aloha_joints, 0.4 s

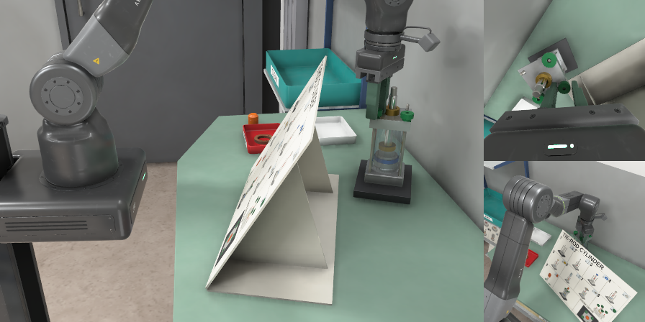R joints -5 44 67 0 69 -136, 647 -11 175, 0 0 -100, -62 -78 0, 28. Torso joints 502. Base. Camera 373 -956 531, 1 90 -44, 100 -2 -2
[-0.092, 0.772, 1.166, 0.000, 1.206, -2.377, 0.26, 0.502, 0.000, 0.000, 0.000]

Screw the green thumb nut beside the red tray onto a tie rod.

[-0.093, 0.769, 1.172, -0.001, 1.198, -2.470, 0.00, 0.502, 0.000, 0.000, 0.000]
